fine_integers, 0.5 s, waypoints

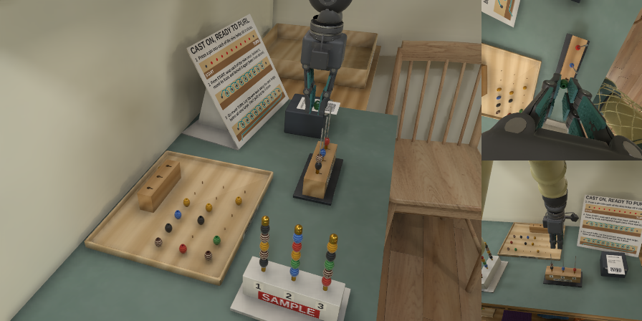R 652 -306 1025, 1 1 -100, -100 -10 -2, 15. Base. Camera 454 513 1443, 35 -75 -57, -91 -42 0
65203,-30617,102459,-23173,20995,-109,1496,0,0,0

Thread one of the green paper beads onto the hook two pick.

63056,-32672,101017,-23248,21060,-80,936,-6,4,-3
